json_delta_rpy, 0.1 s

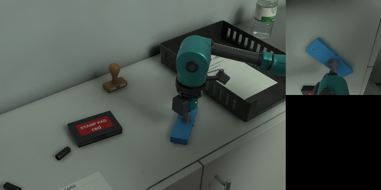R 456 -388 9, 1 0 -100, -79 62 -1, 0. Camera 447 377 667, 12 -79 -60, -99 -16 1

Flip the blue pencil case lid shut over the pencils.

{"arm": {"position": {"x": 0.0, "y": 0.0, "z": -0.3}}}
